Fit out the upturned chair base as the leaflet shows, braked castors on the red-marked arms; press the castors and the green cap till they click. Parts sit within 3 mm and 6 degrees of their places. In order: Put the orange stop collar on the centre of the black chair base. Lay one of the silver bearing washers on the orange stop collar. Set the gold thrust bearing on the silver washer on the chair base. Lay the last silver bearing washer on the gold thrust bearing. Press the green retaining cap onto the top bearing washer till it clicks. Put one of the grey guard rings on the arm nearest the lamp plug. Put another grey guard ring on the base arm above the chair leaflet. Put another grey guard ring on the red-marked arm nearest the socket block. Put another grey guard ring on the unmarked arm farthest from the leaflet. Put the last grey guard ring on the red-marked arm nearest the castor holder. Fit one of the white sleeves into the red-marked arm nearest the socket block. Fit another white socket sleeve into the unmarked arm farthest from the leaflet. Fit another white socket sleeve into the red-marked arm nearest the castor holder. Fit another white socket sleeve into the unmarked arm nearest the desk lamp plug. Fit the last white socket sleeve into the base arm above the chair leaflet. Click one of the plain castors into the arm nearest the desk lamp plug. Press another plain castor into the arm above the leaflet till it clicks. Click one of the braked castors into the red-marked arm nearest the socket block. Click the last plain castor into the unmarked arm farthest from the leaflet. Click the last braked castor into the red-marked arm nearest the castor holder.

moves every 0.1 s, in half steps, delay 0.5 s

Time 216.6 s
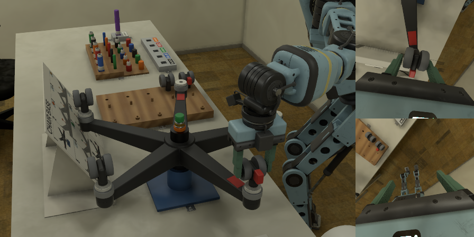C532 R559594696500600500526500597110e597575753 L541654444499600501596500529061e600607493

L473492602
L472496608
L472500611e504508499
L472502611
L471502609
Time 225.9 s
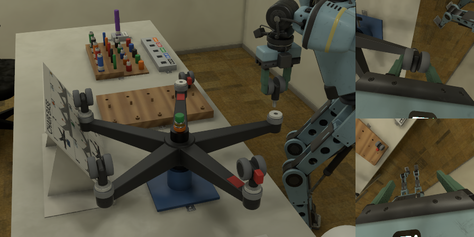C532 R559594696500600500526500597110e597575753 L568648526500600500596500528051e637605494

hold
L503508492501500501500
L508514485504500502500
L506514486504500502500
L502512493
L500516497
L500518500
L501512501
hold
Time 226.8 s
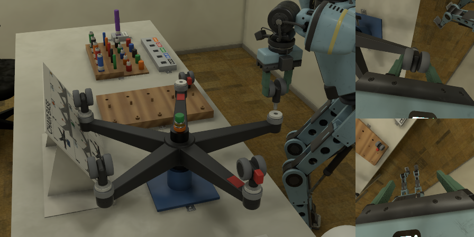C532 R559594696500600500526500597110e597575753 L569650524499600502596500528051e640606495

L500500500
hold
L500502500
L500518500
L500532500e503506500
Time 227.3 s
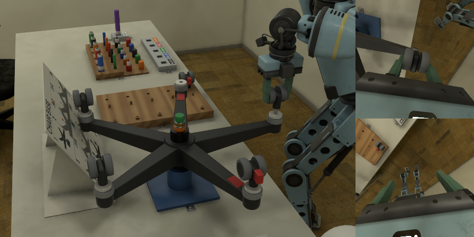C532 R559594696500600500526500597110e597575753 L569654523499600502596500528051e641606495

L500534500e503508500
L500528500
L500528500
hold
hold
hold
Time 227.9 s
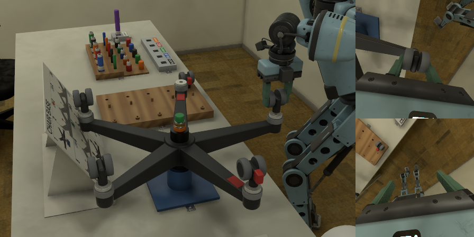C532 R559594696499600500526500597110e597575753 L569658523499600502596500528051e641606495

L500514500
L500502500
L500498500
hold
hold
